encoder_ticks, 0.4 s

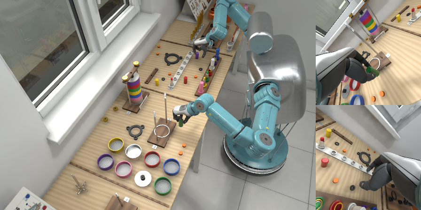R joints 144 35 -101 129 86 -99 119, 486 -154 141, 0 0 -100, 86 -50 0, 25, tips 14 19 124, 15 74 125, 6 44 74. L joints 141 82 -103 115 87 -70 23, 540 370 137, 1 0 -100, -98 21 -1, 8, tips 15 -30 124, 15 -62 125, 7 -44 66. Torso joints 109. Base. Camera 467 1139 1177, 15 -63 -76, -98 -17 -5
3691,2448,899,3519,3028,922,3407,25,14,19,124,15,74,125,6,44,74,3651,2979,881,3360,3043,1251,2313,8,15,-30,124,15,-62,125,7,-44,66,109,0,0,2048

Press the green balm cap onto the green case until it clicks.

3687,2601,862,3456,2949,960,3197,24,15,19,124,15,74,125,6,44,74,3689,2889,866,3475,3080,1276,2408,0,16,-44,119,17,-48,121,7,-44,63,109,0,0,2048
